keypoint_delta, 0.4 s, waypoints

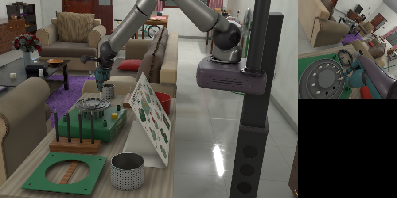R -217 470 1398, 1 100 2, -40 -2 92, 0, tips 16 39 125, 16 55 126, 6 44 68, -10 41 60, -21 40 54. Base. Camera 666, 1 35 94, 100 -3 0

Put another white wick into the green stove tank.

R500541499500500501500499501t501506499i501493498m500500500r500500500l500500499 B500500500
